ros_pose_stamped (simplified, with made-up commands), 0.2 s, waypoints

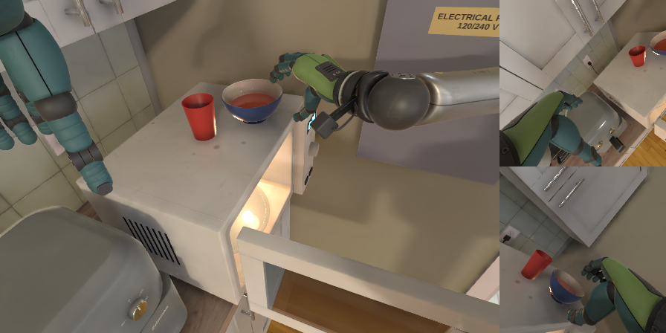R 646 168 358, 69 10 -72, 71 14 69, 70, tips 15 4 124, 21 89 126, 4 89 125, -13 90 122, -27 90 109. L 433 493 502, 0 0 -100, -91 -42 0, 96, tips 15 12 123, 21 -106 124, 4 -106 125, -13 -107 122, -28 -104 102. Camera 200 422 630, 71 -26 -65, -41 -91 -8
right_pose: {position: {x: 0.6465, y: 0.1681, z: 0.3584}, orientation: {x: 0.593, y: 0.712, z: 0.278, w: 0.251}}
right_gripper: {position: 0.0703}
right_thumb: {thumb_x: 0.0152, thumb_y: 0.0038, thumb_z: 0.1243}
right_index: {index_x: 0.0210, index_y: 0.0894, index_z: 0.1257}
right_middle: {middle_x: 0.0040, middle_y: 0.0889, middle_z: 0.1251}
right_ring: {ring_x: -0.0129, ring_y: 0.0901, ring_z: 0.1217}
right_little: {little_x: -0.0272, little_y: 0.0904, little_z: 0.1088}
left_pose: {position: {x: 0.4326, y: 0.4931, z: 0.5018}, orientation: {x: 0.843, y: -0.538, z: 0.000, w: 0.000}}
left_gripper: {position: 0.0960}
left_thumb: {thumb_x: 0.0150, thumb_y: 0.0119, thumb_z: 0.1231}
left_index: {index_x: 0.0211, index_y: -0.1056, index_z: 0.1242}
left_middle: {middle_x: 0.0040, middle_y: -0.1062, middle_z: 0.1253}
left_ring: {ring_x: -0.0126, ring_y: -0.1069, ring_z: 0.1215}
left_little: {little_x: -0.0282, little_y: -0.1044, little_z: 0.1022}

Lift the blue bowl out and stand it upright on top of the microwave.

right_pose: {position: {x: 0.6406, y: 0.1673, z: 0.3617}, orientation: {x: 0.594, y: 0.713, z: 0.276, w: 0.250}}
right_gripper: {position: 0.0704}
right_thumb: {thumb_x: 0.0153, thumb_y: 0.0039, thumb_z: 0.1243}
right_index: {index_x: 0.0210, index_y: 0.0896, index_z: 0.1256}
right_middle: {middle_x: 0.0040, middle_y: 0.0891, middle_z: 0.1251}
right_ring: {ring_x: -0.0129, ring_y: 0.0903, ring_z: 0.1217}
right_little: {little_x: -0.0273, little_y: 0.0911, little_z: 0.1089}
left_pose: {position: {x: 0.4327, y: 0.4932, z: 0.5018}, orientation: {x: 0.843, y: -0.538, z: 0.000, w: 0.000}}
